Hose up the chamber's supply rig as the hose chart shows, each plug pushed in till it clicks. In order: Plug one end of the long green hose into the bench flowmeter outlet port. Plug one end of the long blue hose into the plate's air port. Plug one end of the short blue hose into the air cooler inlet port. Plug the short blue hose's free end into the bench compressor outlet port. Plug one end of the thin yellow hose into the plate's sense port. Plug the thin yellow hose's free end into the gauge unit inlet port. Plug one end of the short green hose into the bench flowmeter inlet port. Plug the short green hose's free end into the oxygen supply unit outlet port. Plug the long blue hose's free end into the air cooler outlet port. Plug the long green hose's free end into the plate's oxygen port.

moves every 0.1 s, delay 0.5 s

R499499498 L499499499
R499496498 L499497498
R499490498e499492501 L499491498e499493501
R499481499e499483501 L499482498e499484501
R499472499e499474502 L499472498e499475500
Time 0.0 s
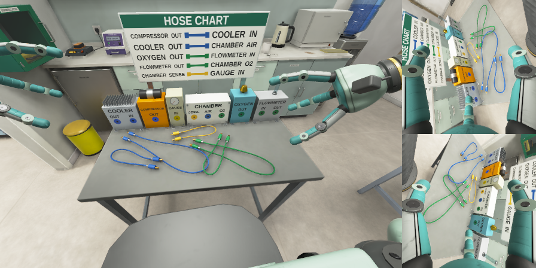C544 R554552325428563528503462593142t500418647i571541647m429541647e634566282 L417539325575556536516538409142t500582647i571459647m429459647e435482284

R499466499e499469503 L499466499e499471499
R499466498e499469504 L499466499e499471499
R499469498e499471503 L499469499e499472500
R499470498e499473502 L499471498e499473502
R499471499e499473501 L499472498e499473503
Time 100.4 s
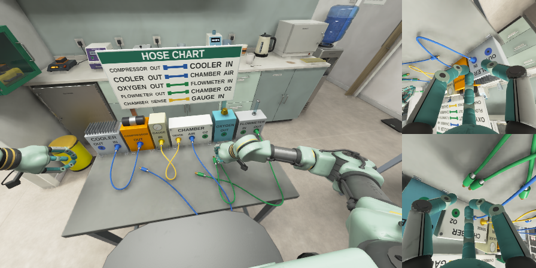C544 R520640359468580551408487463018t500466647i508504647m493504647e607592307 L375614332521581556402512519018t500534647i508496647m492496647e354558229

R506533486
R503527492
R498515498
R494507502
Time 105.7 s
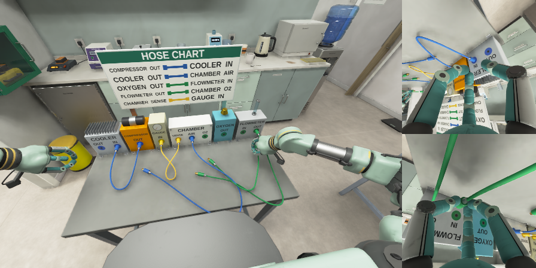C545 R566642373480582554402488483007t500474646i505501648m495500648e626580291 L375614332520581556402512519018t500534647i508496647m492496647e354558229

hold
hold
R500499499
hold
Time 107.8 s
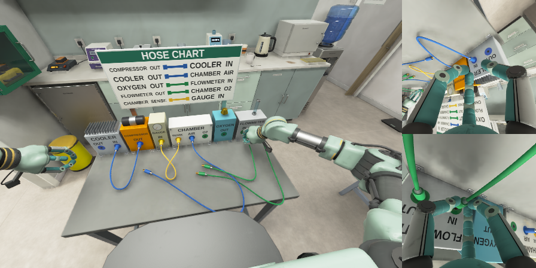C544 R559641388478580556403487480007t500475645i505501648m495500648e618582301 L375614332521580556402512519018t500534647i508496647m492496647e354558229

R498498512t500528485
hold
R499499508501499500500
Ri460479459
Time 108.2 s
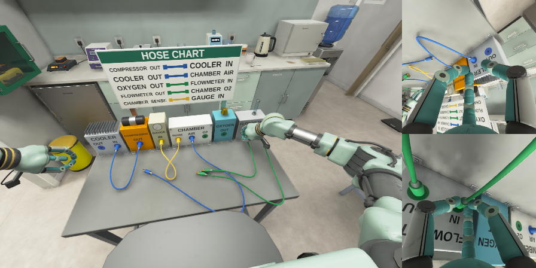C544 R558641392478580556403487479007t500475645i505502648m496500648e615583304 L375614332521580556402512519018t500534647i508496647m492496647e354558229

Rm538479460
hold
R499498503
R500498498
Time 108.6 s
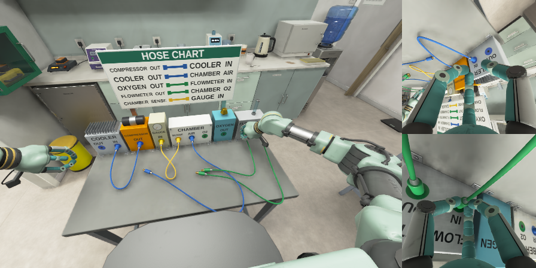C544 R557641395478580555403487480007t500476645i506502648m497501647e612583307 L375614332521580556402512519018t500534647i508496647m492496647e354558231

R500498495
hold
hold
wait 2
Rt500491500i490496492m510497492
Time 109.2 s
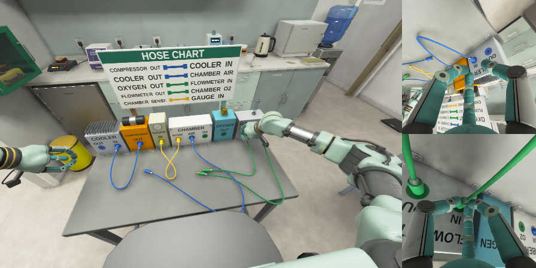C544 R558641395478580556403488479007t500475645i506501648m496500648e613583306 L375614333521580556402512519018t500534647i508496647m492496647e354558230

Rt500485500i502503499m497504500
Rt500483499m497504499
Rt500490500
Rt500502501
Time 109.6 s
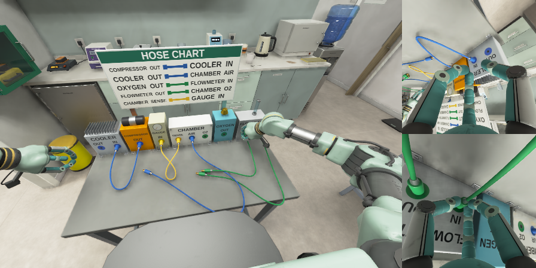C545 R558641393478580556403488479007t500475645i505502648m496500648e614583304 L375614332520581556402512519018t500534647i508496647m492496647e354558229

Rt500507502
hold
hold
hold
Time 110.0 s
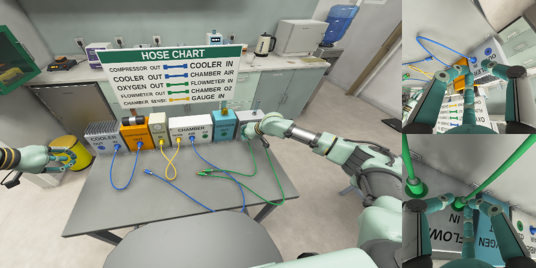C545 R558640393477580556403488479021t500460644i508504647m493503647e614583304 L375614332521580556402512519018t500534647i508496647m492496647e354558229

hold
R501491494500496500500
R501483489500491500500
R498474480500485500500
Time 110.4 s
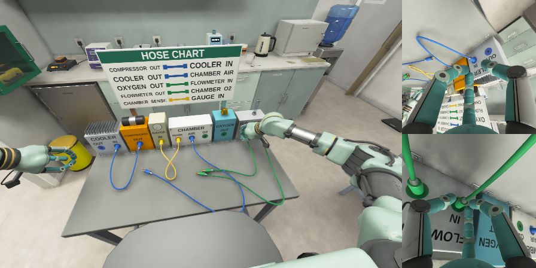C545 R558641393477580556403488479018t500465646i508504647m492504647e614583304 L375614332521581556402512519018t500534647i508496647m492496647e354558229

R493469473500480500500
R486469466500476501500
R480473462500474501500
R475480460499474501500
R471485461500474500500
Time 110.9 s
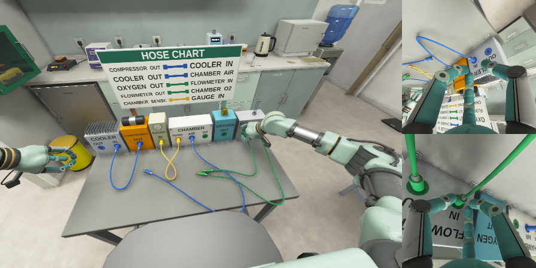C545 R558638391475580555404488474018t500466646i508504647m492504647e615582304 L375614332521581556402512519018t500534647i508496647m492496647e354558229

R468490462500474500500
R467494462500474500500
R466497463499474500500
R464499464499473500500
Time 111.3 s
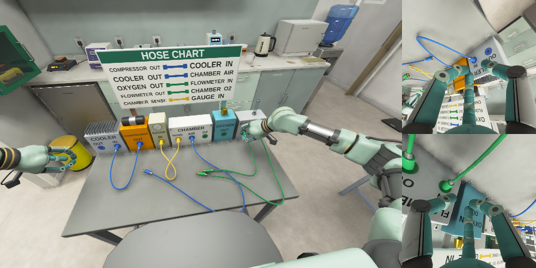C544 R553629381462580547414488451018t500466646i508504647m492504647e621576300 L375614332521580556402512519018t500534647i508496647m492496647e354558229

R464502466499473500500
R462504467500474501500
R463506468500474500500
R462508469500474500500
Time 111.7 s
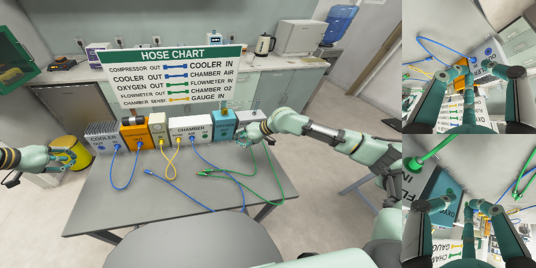C544 R542626369450580534431488428018t500466646i508504647m492504647e623575299 L375614332521581556402512519018t500534647i508496647m492496647e354558229

R462510470500474500500
R462513472499474500500
R463518474499474500500
R466521476500475500500
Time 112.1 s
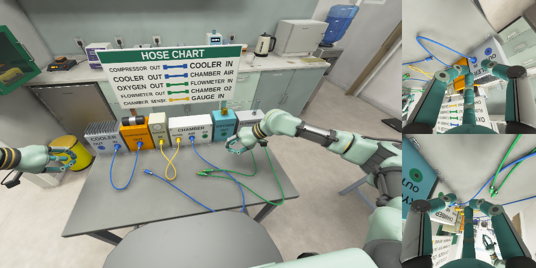C544 R531627358443580518455488412018t500466646i508504647m492504647e620576301 L375614332521581556402512519018t500534647i508496647m492496647e354558229

R474524482500478501500
R483523488500483501500e478513511
R492516494500489500500e485508507
R497508497e492503504
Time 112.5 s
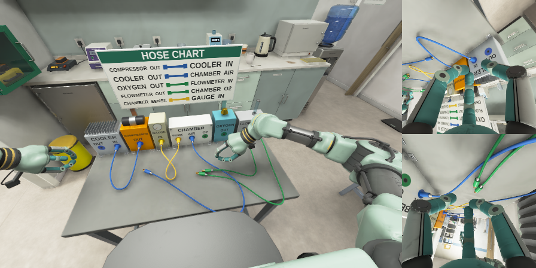C544 R520630349440580504478488403018t500466646i508504647m492504647e613580306 L375614332521580556402512519018t500534647i508496647m492496647e354558229

hold
hold
hold
R503507499
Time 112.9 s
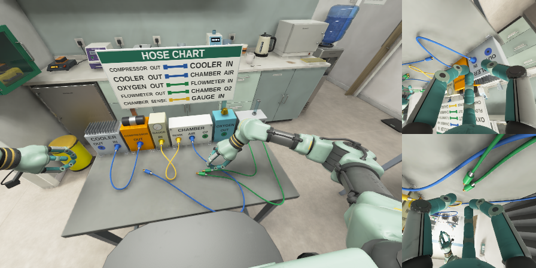C545 R510639342441580487505487401018t500466646i508504647m492504647e605586311 L375614332521580556402512519018t500534647i508496647m492496647e354558229

R505516499
R506528499500500499500
R505534499
R504532499
R502524499
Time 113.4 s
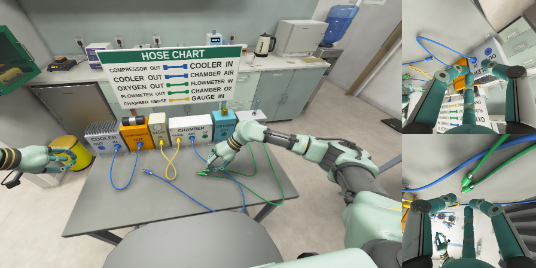C544 R509640342442580485508488401018t500466646i508504647m492504647e603587312 L375614332521580556402512519018t500534647i508496647m492496647e354558229

R502513499
hold
R501502499
Ri501499500
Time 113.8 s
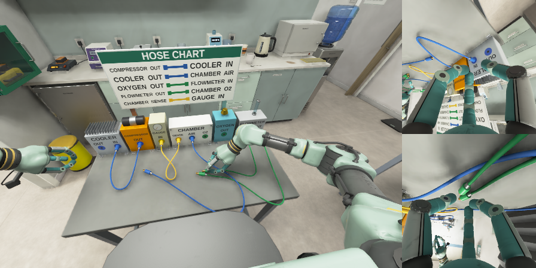C544 R510647342443581485508487401018t500466646i508504647m492504647e603591311 L375614332521580556402512519018t500534647i508496647m492496647e354558229

R501500499500500499500
R501500499t500501500
Rt500502500
Rt500503500
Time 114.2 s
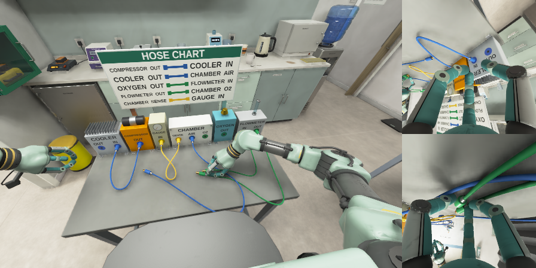C544 R511654342443581485508488401018t500466646i506505647m492504647e602594310 L375614332521580556402512519018t500534647i508496647m492496647e354558229

hold
hold
R501500499t500499500
Rt500498500
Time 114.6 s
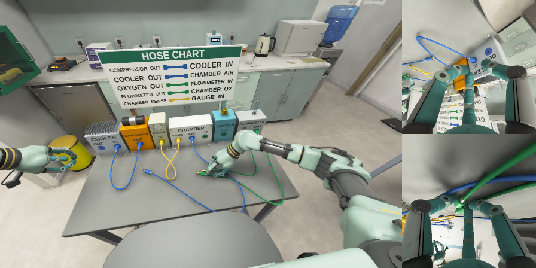C544 R511654342443581486508488401018t500466646i506505646m492504647e601594310 L375614332521580556402512519018t500534647i508496647m492496647e354558229

Rt500496500
Rt500495501
Rt500495501
hold
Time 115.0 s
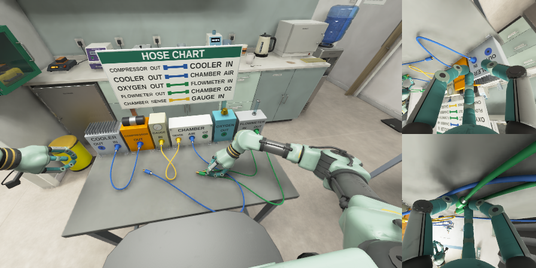C544 R511654342443581485508488401016t500469646i506505646m492504647e601594310 L375614332521580556402512519018t500534647i508496647m492496647e354558229

Rt500497501
R502499500500499501500t500499500
R504498501500497502500t500501500
R505498502500496502500t500503500
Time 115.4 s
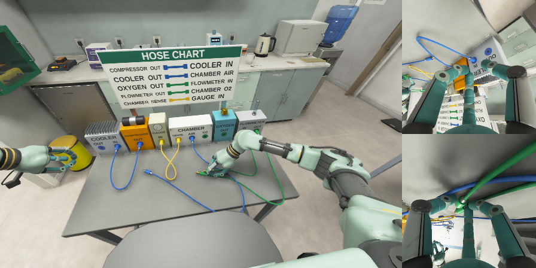C544 R511654342443581485508487401017t500466646i506504646m492504647e601594310 L375614332521580556402512519018t500534647i508496647m492496647e354558229

R504500501t500502500
R503501500
Rt500499500
hold
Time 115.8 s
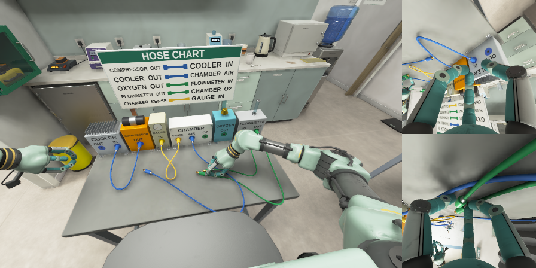C544 R511654342443581485508488401018t500465647i506504646m492504647e601594310 L375614332521580556402512519018t500534647i508496647m492496647e354558229

Rt500498500
hold
hold
Rt500499500
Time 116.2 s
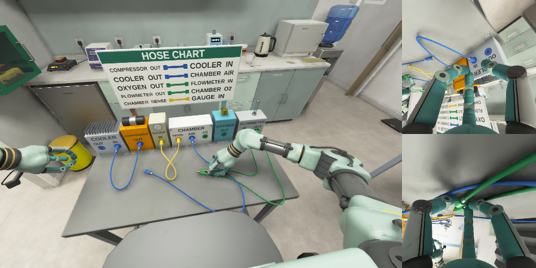C545 R512654342443580483511488401017t500467646i506504646m492504647e601594310 L375614332521580556402512519018t500534647i508496647m492496647e354558229

Rt500504501i497498501m506498500
hold
Rt500505500i496497500m506497499
Rt500506500i495496499m508497498
Rt500506500
Rt500507498i490494494m514494493
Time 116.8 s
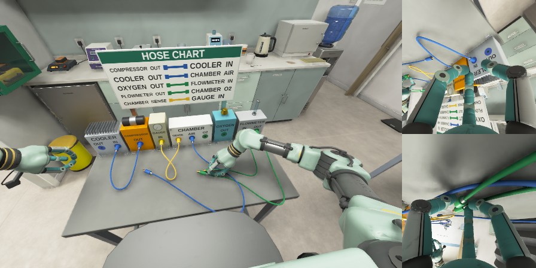C544 R512654342443580483511488401017t500466646i506504646m492504647e601594310 L375614332521580556402512519018t500534647i508496647m492496647e354558229

Rt500520491i475485480m530485478
Rt500531484i464478464m540479462
Rt500532482i462477459m542479457
Rm542479457
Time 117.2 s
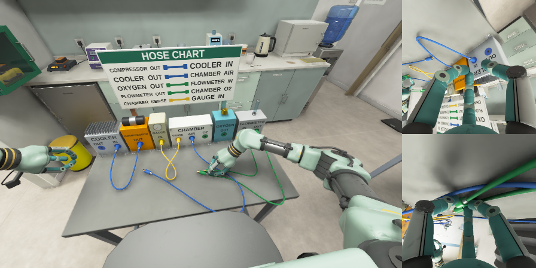C544 R512654342443580483511488401012t500471647i504503648m492502649e601594310 L375614332521580556402512519018t500534647i508496647m492496647e354558229

hold
hold
R501491500500502500500
R502483501500506500500
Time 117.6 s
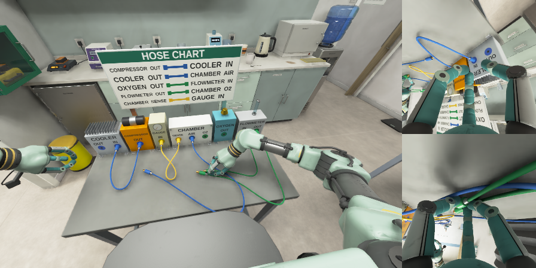C544 R512654342443580483511488401008t500475646i503502648m494500649e601594310 L375614332521580556402512519018t500534647i508496647m492496647e354558229

R504476503500512500500
R507475505500519500500
R510477507500523500500
R512479510500526500500
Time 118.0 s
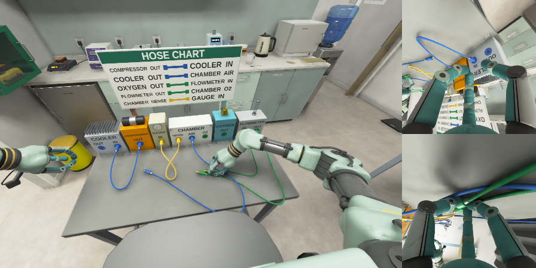C544 R512654342443580483511488401007t500475646i503502647m494500649e601594310 L375614332521580556402512519018t500534647i508496647m492496647e354558229

R513483513500526500500
R514486515500526499500
R515490516500526499500
R516492517500526499500
